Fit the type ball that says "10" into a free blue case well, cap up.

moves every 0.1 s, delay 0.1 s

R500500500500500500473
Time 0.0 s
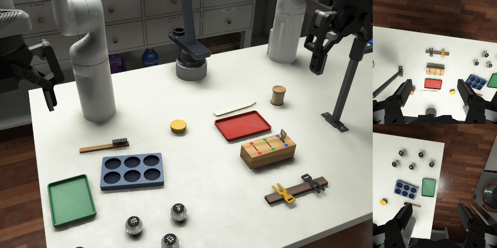C538 R441582355500600500413500451086e451478429 L565577384500600500413500451085e579505461

R502503500500497500500
R506508500500493500500
R511514501500489500500
R515517501500485500500
R517520500500482500500
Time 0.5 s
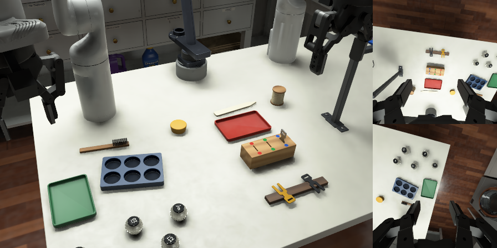C538 R446587355500600500422500437058e452479428 L565577384500600500413500451085e579505461

R518521500500481500500
R519522501500482500500
R519522501499482500500
R518522501499482500500
R517521501500482500500
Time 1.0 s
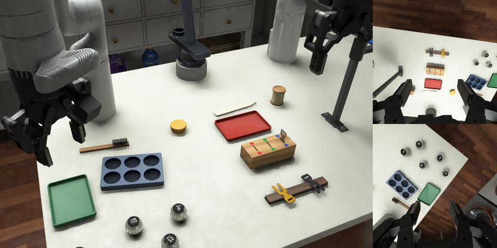C538 R456600355500600500449500414058e455480423 L565577384500600500413500451085e579505461

R518522501500482500500
R518522501499482500500
R517523501500482500500
R516522500500482499500
R516524501500482499500
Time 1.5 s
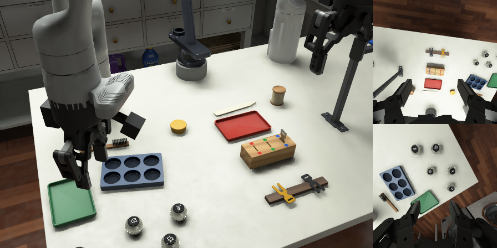C538 R465611355500600500479500402058e458483418 L565577384500600500413500451085e579505461

R515523501499482500500
R515524501499482500500
R514524500500483500500
R513525500500483500500
R511525500499482499500
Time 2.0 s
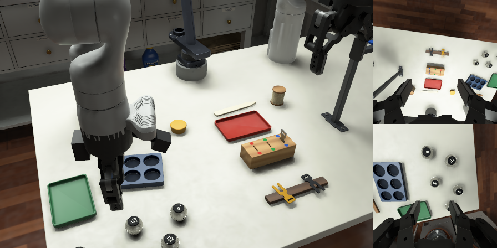C538 R473625356500600501514501401058e462487409 L565577384500600500413500451085e579505461

R509524501500482500500
R506520501500482500500
R505514500499484499500
R502509500499488500500
R502504500500493500500
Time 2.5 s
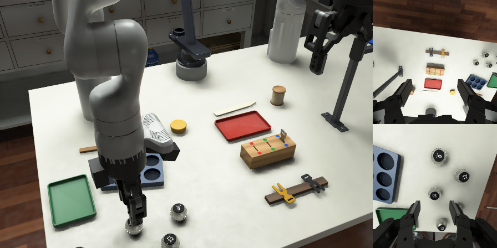C538 R477636356500600500547500412058e464492400 L565577384500600500413500451085e579505461

R500501500500497500500
hold
R500500500
hold
hold
R500509501
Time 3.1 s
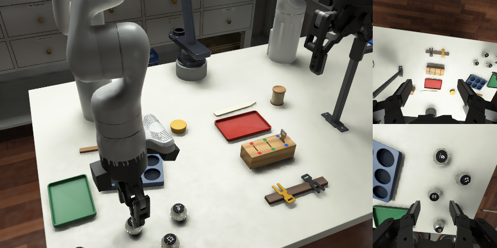C538 R477636356500600500549500413058e464492400 L565577384500600500413500451085e579505461

R501518501
R500521502
R500516500
R500511500
R501506499
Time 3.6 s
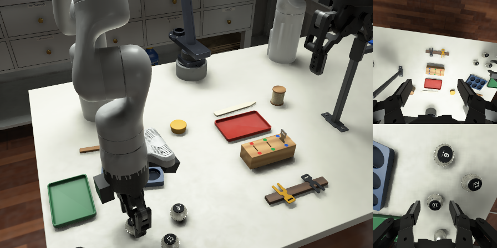C538 R477645356500600500549500413058e466496394 L565577384500600500413500451085e579505461

hold
hold
R500500500500500500460
R500500500500500500460
R500500500500500500460
R500500500500500500460
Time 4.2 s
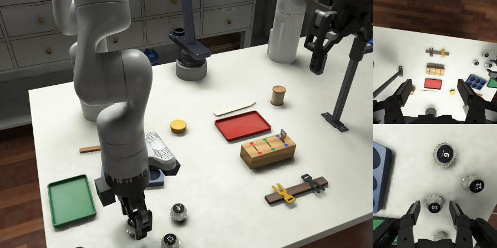C538 R477646356500600500549500413057e466497393 L565577384500600500413500451085e579505461

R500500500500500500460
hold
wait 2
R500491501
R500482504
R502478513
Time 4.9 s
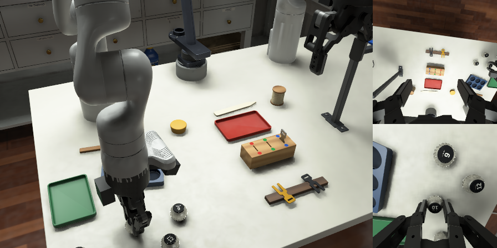C538 R477645357500600500549500413033e466497394 L565577384500600500413500451085e579505461

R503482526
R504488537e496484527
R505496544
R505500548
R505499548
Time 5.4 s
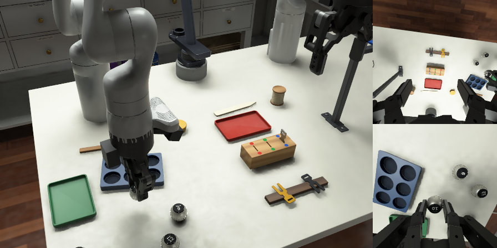C538 R479637372500600500549500413033e464488408 L565577384500600500413500451085e579505461

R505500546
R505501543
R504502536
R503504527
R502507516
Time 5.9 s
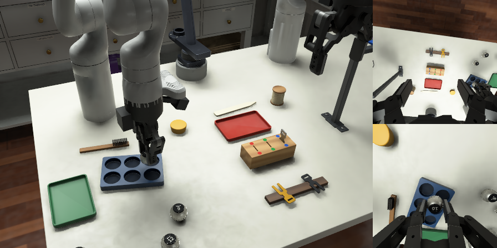C538 R481637396500600500549500413033e467484420 L565577384500600500413500451085e579505461

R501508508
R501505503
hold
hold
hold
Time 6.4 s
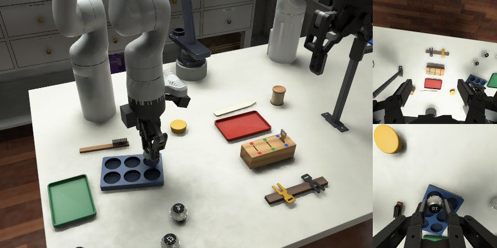C538 R482640401500600500549500413033e469485419 L565577384500600500413500451085e579505461

hold
R500501500499500501500
R501504501497500504500
R501505502496500507500
R501505501495500508500
R501505500496500506500
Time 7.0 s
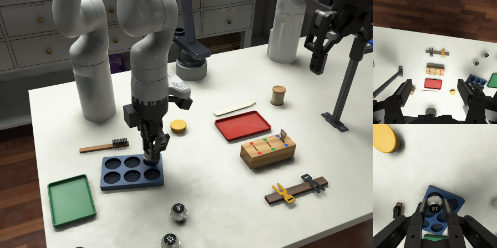C538 R482642401493600496549500413033e480487425 L565577384500600500413500451085e579505461

R500505500
R500505500
R500505501
R500504500
R500504500
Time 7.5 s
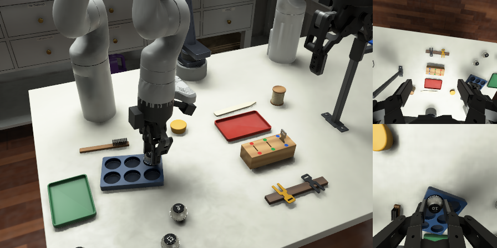C538 R483644402489599494549500413033e485489425 L565577384500600500413500451085e579505461

hold
hold
R500500500
hold
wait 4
R500500500500500500515
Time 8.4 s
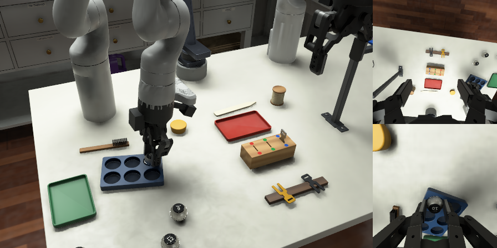C538 R483645402489599494549500413033e485489424 L565577384500600500413500451085e579505461

hold
hold
hold
R500495500
R500485500
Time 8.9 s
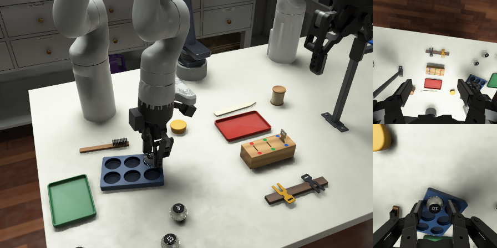C538 R483645402489599494549500413048e485489424 L565577384500600500413500451085e579505461

R502472501
R503460501
R503458501
R502464501
R501477501
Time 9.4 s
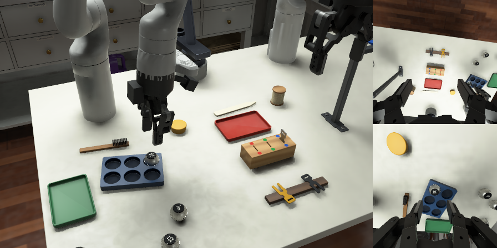C538 R484627402490599493549499413048e470480438 L565577384500600500413500451085e579505461

R500491500
hold
hold
R500500500
hold
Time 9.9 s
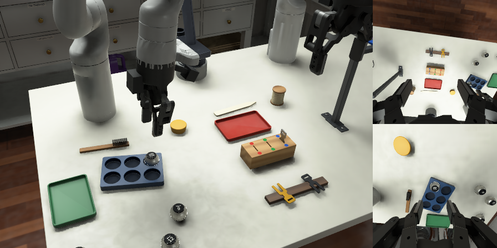C538 R484623402489599494549500413048e464478442 L565577384500600500413500451085e579505461

hold
hold
hold
hold
hold
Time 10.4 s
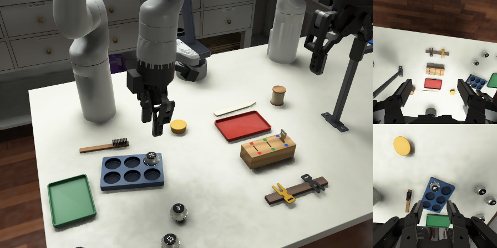C538 R484623402489599494549500413048e464478442 L565577384500600500413500451085e579505461

done
